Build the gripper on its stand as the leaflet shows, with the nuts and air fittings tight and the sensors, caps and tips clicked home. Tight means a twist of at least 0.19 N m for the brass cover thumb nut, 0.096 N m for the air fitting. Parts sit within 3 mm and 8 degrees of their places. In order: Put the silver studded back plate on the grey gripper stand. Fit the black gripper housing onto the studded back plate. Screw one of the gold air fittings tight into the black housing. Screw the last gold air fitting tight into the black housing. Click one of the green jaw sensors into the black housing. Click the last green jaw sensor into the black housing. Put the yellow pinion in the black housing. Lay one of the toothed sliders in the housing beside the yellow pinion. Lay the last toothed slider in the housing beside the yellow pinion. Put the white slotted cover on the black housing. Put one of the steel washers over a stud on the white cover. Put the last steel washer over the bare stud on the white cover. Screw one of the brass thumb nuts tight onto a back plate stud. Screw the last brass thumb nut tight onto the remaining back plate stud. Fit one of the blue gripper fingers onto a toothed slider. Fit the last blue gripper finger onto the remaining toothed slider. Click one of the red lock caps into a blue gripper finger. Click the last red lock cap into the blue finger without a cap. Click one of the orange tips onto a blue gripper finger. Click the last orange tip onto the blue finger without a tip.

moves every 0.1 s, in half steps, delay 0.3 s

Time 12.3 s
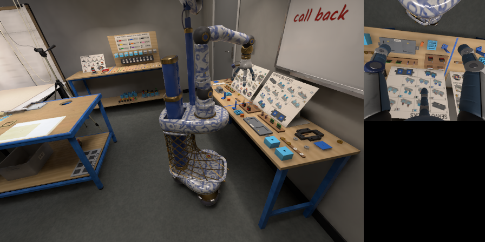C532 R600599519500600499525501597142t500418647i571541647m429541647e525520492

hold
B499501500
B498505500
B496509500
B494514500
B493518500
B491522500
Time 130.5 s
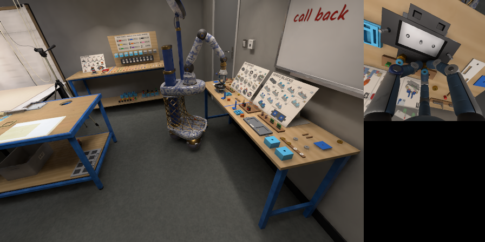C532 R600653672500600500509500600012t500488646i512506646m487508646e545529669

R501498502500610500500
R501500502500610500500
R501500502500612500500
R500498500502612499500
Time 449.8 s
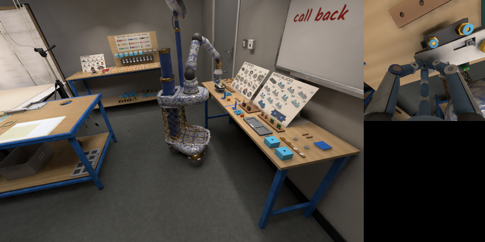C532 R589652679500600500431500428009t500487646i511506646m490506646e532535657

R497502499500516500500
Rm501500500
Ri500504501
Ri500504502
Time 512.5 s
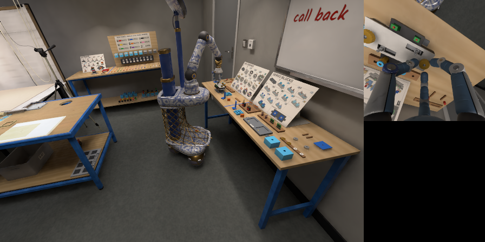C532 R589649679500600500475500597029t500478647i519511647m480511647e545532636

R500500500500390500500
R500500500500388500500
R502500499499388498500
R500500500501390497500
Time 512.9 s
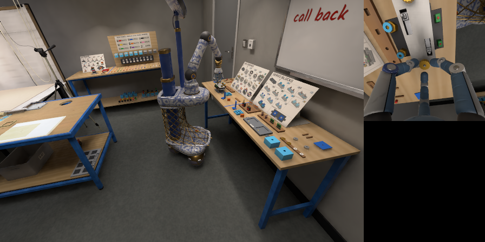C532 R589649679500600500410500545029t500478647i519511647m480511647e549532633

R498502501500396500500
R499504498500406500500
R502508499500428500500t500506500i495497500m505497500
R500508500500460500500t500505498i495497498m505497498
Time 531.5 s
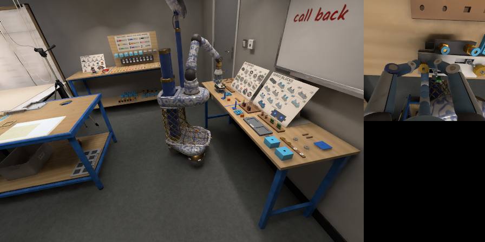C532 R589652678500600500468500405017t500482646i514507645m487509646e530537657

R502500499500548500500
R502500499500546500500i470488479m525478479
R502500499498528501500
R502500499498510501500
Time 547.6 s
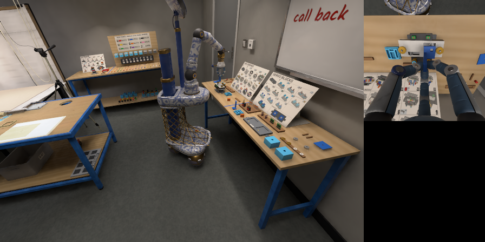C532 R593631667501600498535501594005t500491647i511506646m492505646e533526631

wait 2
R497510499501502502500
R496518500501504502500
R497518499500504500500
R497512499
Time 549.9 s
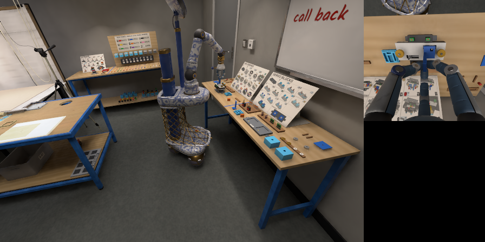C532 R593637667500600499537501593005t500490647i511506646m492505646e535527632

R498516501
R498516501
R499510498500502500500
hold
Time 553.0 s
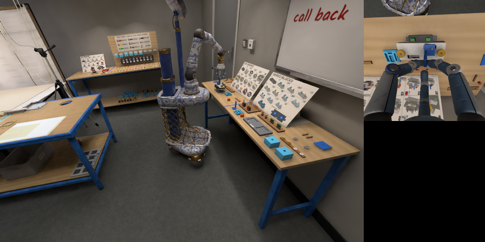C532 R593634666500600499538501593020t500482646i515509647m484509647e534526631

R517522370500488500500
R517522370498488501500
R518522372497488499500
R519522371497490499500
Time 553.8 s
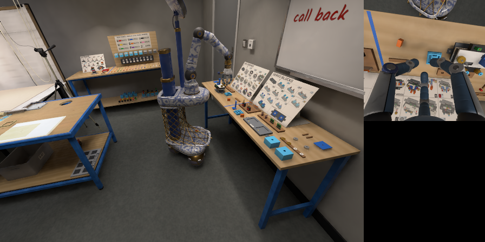C532 R598637615500600500522500597029t500478646i519511647m481511647e534524616

R518520372497488499500
R517520375497488499500
R517520379497490499500
R514518400499492498500
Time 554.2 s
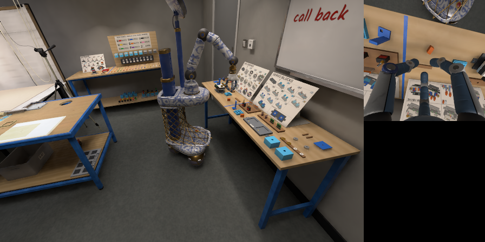C532 R601642586500600501514499599029t500478646i519511647m481511647e543527610

R511512430499494498500
R506506461
hold
R501500497
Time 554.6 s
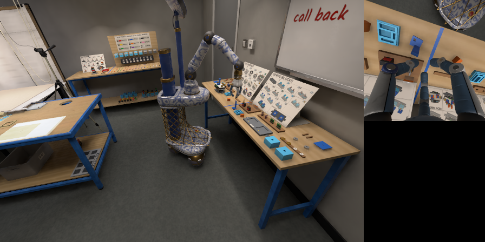C532 R604647561499600501506499600029t500478646i519511647m481511647e553532600

hold
hold
hold
hold
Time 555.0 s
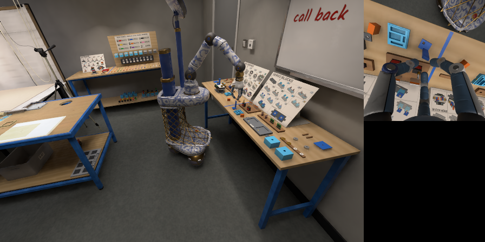C532 R604647556500600501505499600029t500478646i519511647m481511647e555534597

hold
R493510497
R489524493500498500500
R490536495
R493540497t500502500i497499500m503499500
R496532498t500505500i495497500m504498500
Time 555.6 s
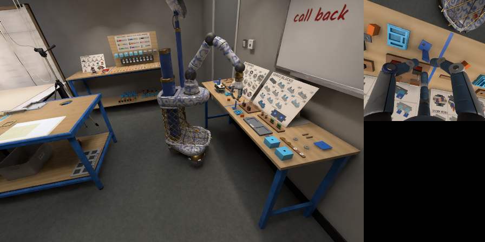C532 R603649555500600501505500600029t500478646i519511647m481511647e555534597

R499522498i495497500m504497500
Rt500505500i495497500m504497500
R500502500t500505500i495497499m505497500
Rt500505500i495497500m505498500
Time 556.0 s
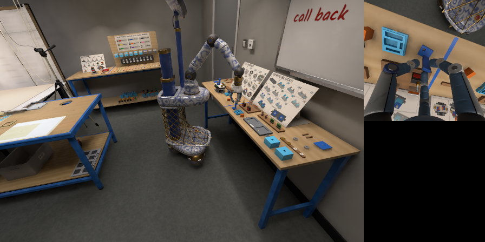C532 R602657555500600501504499600022t500481646i516509647m483510647e558537594

Rt500505500i495497500m505497500
Rt500505500i495498500m505497500
Rt500505500i499500499m501500499
Rt500503498i494497496m506497496
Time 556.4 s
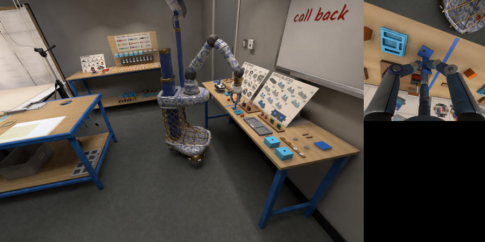C532 R602657555500600501504499600010t500487647i511506647m488507647e559537594

Rt500506496i488493493m511494493
Rt500509494i484491490m515491490
Ri485492491m515493492
Ri486494492
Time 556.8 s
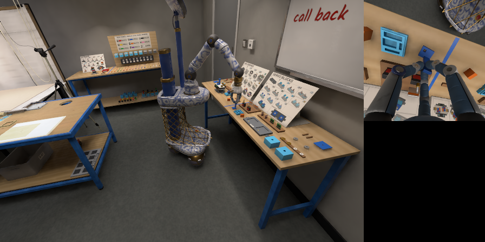C532 R602657555500600501504499600006t500490646i510505647m489506647e559537594

Rt500508496
R500496500
R501478502e492492514
R499458506500498500500
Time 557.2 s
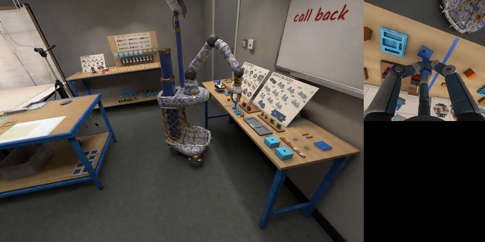C532 R602657555500600501504499600004t500491646i509504646m490505646e559537594

R497438518500492500500
R496428535500482500500
R492438571498466501500
R488456603498450501500
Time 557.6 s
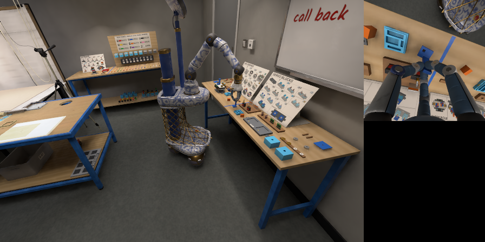C532 R602651556500600500502500600004t500491646i509504646m490505646e556535596

R485470622500442500500
R483478630501438502500
R486482633499436503500
R487482635499436503500
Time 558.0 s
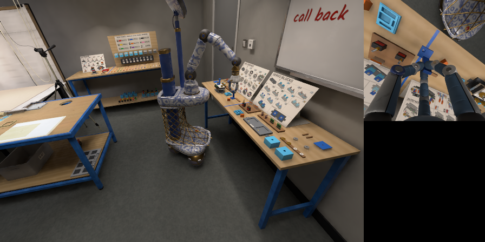C532 R601639573501600499473501596004t500491646i509504646m490505646e544528604

R486482633501436502500m515495492
R486482633501436502500
R486482633501436502500
R486482633503436501500
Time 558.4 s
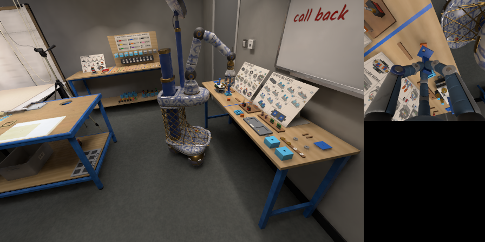C532 R598635602500600498432501573004t500491646i509504646m490505646e533523610

R486482633503434501500
R484482632502436503500
R486490623502440503500
R490500607503446501500i485495492
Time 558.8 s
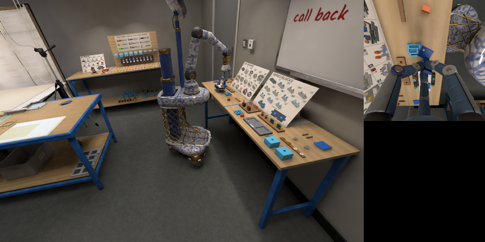C532 R596630631500600498405501532004t500491646i509504646m490505646e529522615

R493512572503460501500
R495522538503474501500e517508520
R499518517503486501500
hold
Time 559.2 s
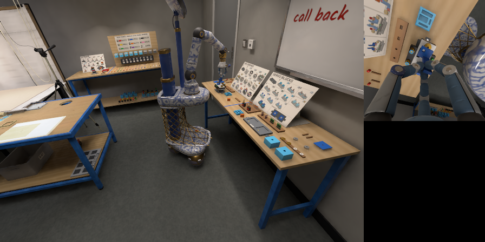C532 R594629656500600498401499490004t500491646i509504646m490505646e533524620

hold
hold
hold
hold
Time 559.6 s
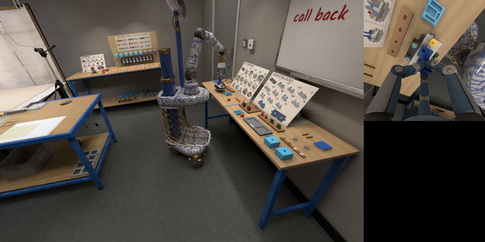C532 R593632660499600499402499481004t500491645i509504646m490505646e535525623

hold
R502508499501502502500
R503516498501504506500
R502518499501504506500
R500512500
R499506498
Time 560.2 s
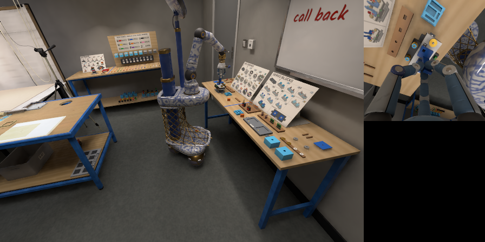C532 R593633659499600500402499482004t500491645i509504646m490505646e536525623

R500506500t500507496i484495491m516495491
hold
R498504501
R497504499
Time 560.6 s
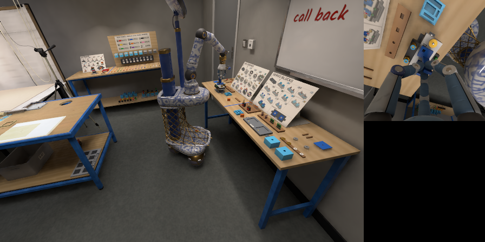C532 R593636659496600500401496483004t500491645i509504646m490505646e538526624

R500506500
hold
hold
hold
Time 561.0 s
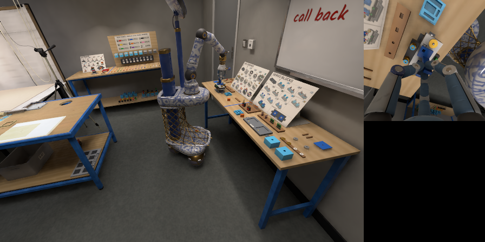C532 R593637659496600500401496483004t500491645i509505646m490506646e539526624

hold
hold
hold
hold
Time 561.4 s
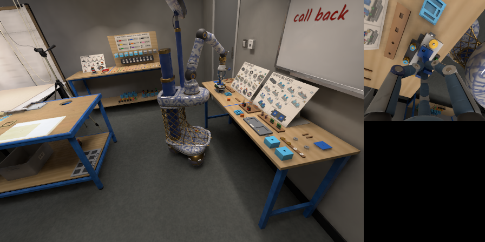C532 R593637660496600500401496483004t500491645i509505646m490506646e539526624

hold
hold
R501508497
R501516497500502500500
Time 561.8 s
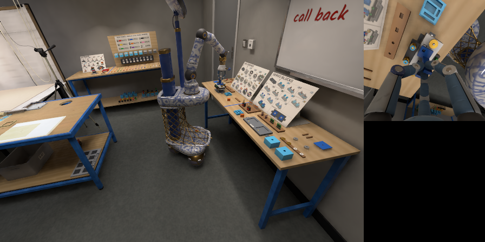C532 R593637660496600500401496483004t500491645i509505646m490506646e539526624

R502516499500506500500
R501510502500508500500
hold
hold
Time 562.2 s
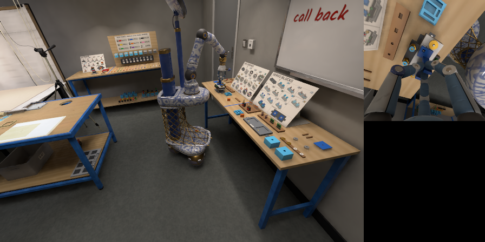C532 R593639659496600500401496484004t500491645i509505646m490506646e540527625

hold
hold
Rt500506497i484496492m516496492
hold
hold
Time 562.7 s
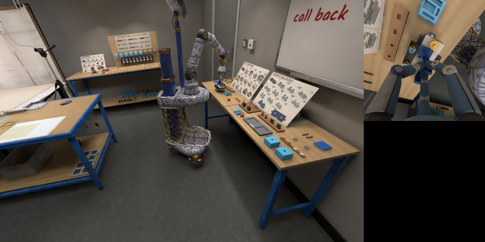C532 R594640659496600500401496487004t500492645i509505646m490506646e541527625

hold
Rt500503499i492498496m508498496
Rt500499500i499500500m500499500
Ri501500500m499500500
Rt500498500i501501500m499501500
Rt500498500i502501500m499501500
Rt500497500i502502500m498502500
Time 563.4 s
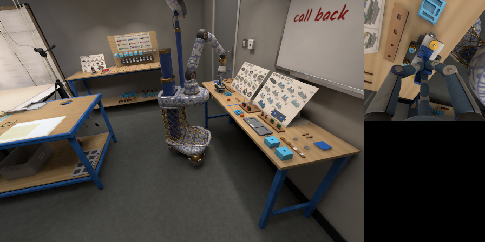C532 R594640659496600500401496487006t500490646i510505647m489506647e541527625

Rt500495500i504503499m496503499
hold
Rt500497501i503502500m498501500
Rt500498501
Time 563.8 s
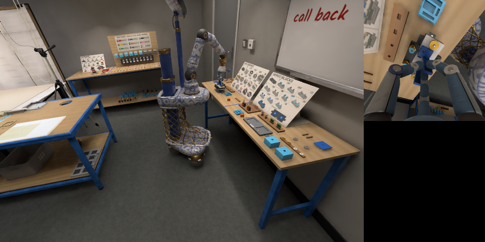C532 R594640659496600500401496487011t500488646i512507647m487508647e541527625

hold
hold
hold
hold
R499486498
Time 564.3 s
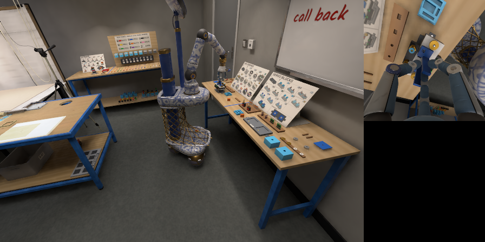C532 R594640659496600500401496487019t500483647i515509647m485509647e541527625

R499464498501500497500
R499452498500500496500
R500450500499500494500
R500462500
R498482501
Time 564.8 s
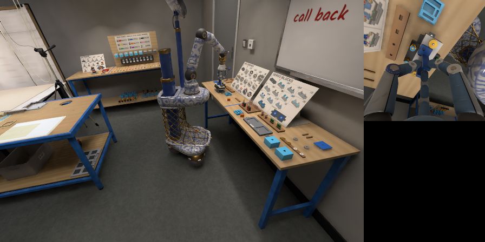C532 R594635659498600501401498487019t500483647i515509647m485509647e539526624

R500496500
R500500500500500500500
hold
B500503500
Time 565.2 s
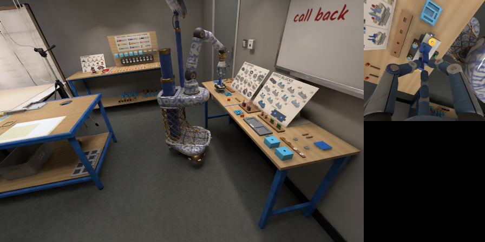C532 R594629659500600500401500487019t500483647i515509647m485509647e534524622

B501510500
B501520500
B501530500
B501537500
B502542500
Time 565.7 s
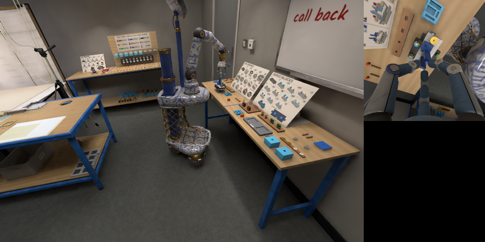C532 R594629662500600500401500487019t500483647i515509647m485509647e534524624

B502543500
B502542500
B501537500
B501530500
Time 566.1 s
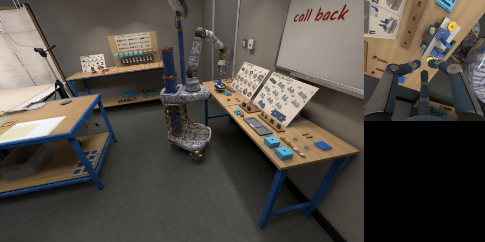C532 R599629679500600500401500487019t500483647i515509647m485509647e538524639

B501521500
B500510500
hold
hold
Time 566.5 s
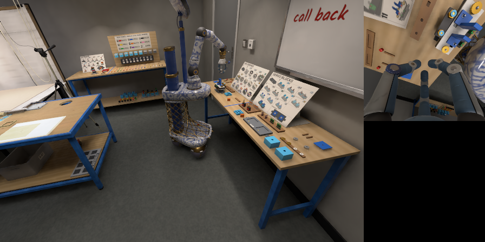C532 R602629693500600500401500487019t500483647i515509647m485509647e542524655

hold
hold
hold
R511508510500504500500t500495500i504502500m496502500
